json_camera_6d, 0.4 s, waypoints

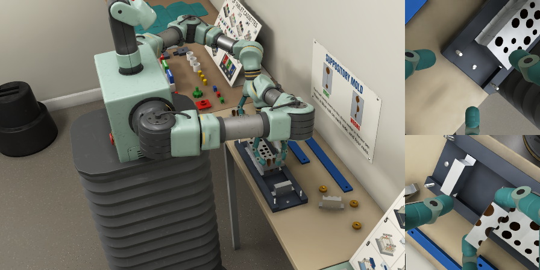R 236 81 1594, 21 95 22, -21 -18 96, 53, tips 0 -30 144, 34 15 146, -34 15 146. L 201 -59 1791, 12 96 25, 2 25 -97, 85, tips 0 50 147, 44 -25 146, -44 -25 146. Base. Camera 1164, -10 -79 -61
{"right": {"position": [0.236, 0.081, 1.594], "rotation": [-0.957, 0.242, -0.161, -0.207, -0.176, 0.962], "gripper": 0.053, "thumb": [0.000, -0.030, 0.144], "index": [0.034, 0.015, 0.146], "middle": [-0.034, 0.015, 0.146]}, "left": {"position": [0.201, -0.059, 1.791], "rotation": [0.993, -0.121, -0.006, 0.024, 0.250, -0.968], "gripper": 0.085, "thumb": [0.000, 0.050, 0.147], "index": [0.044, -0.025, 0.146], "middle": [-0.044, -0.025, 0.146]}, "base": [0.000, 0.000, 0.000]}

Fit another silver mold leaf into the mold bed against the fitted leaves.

{"right": {"position": [0.235, 0.079, 1.597], "rotation": [-0.954, 0.249, -0.169, -0.216, -0.176, 0.960], "gripper": 0.039, "thumb": [0.000, -0.030, 0.144], "index": [0.022, 0.012, 0.143], "middle": [-0.022, 0.012, 0.143]}, "left": {"position": [0.136, -0.140, 1.906], "rotation": [0.990, -0.015, -0.140, -0.133, 0.228, -0.965], "gripper": 0.085, "thumb": [0.000, 0.050, 0.147], "index": [0.044, -0.025, 0.146], "middle": [-0.044, -0.025, 0.146]}, "base": [0.000, 0.000, 0.000]}
